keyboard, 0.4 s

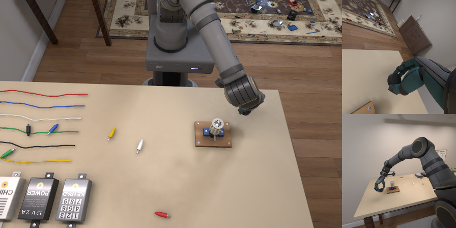R 263 606 354, 0 100 0, 88 0 48, 27, tips 12 16 104, 21 55 105, 6 56 105. Base. Camera 677, 2 88 48, 100 -2 0

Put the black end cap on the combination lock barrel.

> a59 r52 s36 q13 x15 index 0 -1 0
